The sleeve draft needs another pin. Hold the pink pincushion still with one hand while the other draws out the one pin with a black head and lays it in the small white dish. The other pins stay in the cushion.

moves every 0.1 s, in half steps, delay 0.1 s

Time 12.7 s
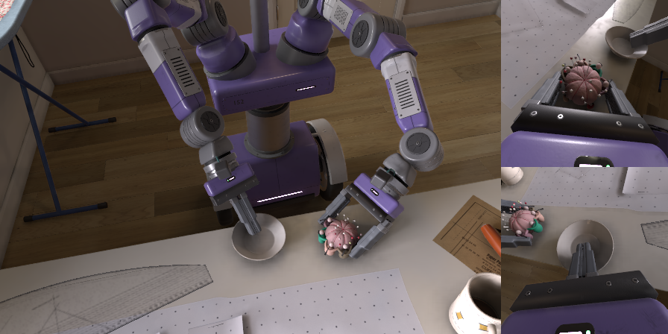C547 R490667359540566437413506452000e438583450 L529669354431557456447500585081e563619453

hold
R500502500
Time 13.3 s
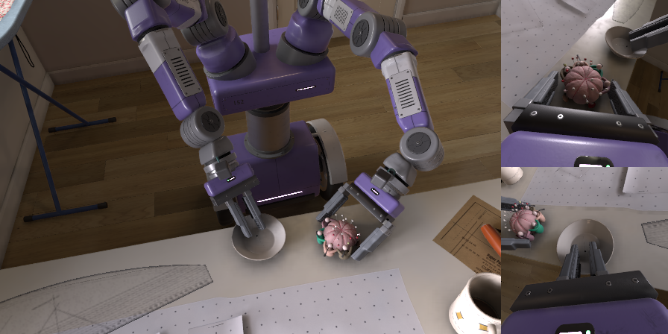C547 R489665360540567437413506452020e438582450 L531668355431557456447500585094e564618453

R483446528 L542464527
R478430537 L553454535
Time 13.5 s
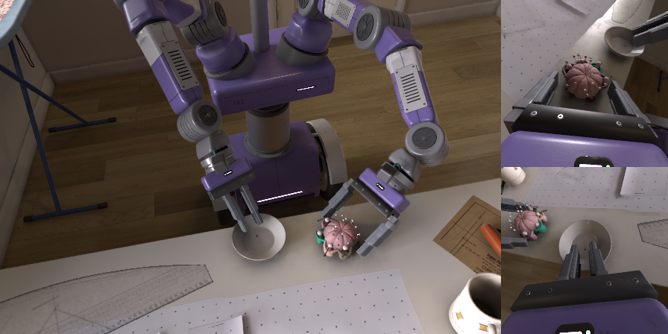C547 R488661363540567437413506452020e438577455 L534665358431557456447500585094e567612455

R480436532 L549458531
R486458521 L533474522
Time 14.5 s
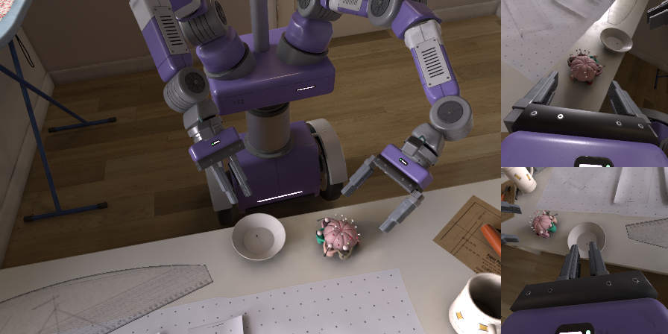C547 R484650368540567437413506452020e438570463 L542658363431557456447500585094e573605460

hold
hold
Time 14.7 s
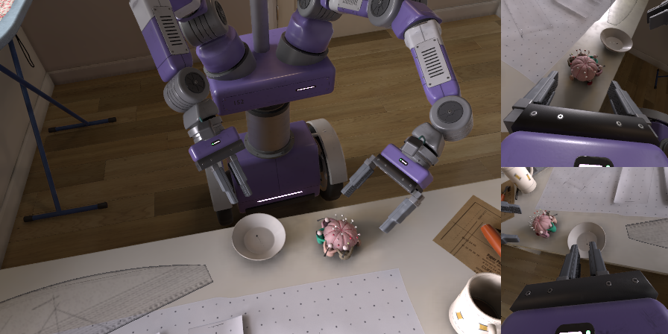C547 R484650368540567437413506452020e438570463 L542658363431557456447500585094e573605460

done
